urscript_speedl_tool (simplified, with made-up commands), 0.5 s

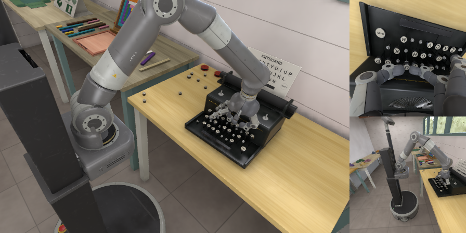R 304 686 722, 3 99 15, -83 -6 56, 9, tips 0 -20 158, 30 111 168, 0 13 160, -30 111 168. Base. Camera 784, 3 67 74, 100 -5 0

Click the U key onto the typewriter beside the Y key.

speedl(in_tool([-0.007, -0.001, 0.013, 0.00, 0.01, -0.06]), a=5)
rq_move(255)
set_thumb([0.000, 0.000, 0.000])
set_index([0.000, 0.000, 0.000])
set_middle([0.000, 0.000, 0.000])
set_ring([0.000, 0.000, 0.000])
set_base([0.000, 0.000, 0.000])
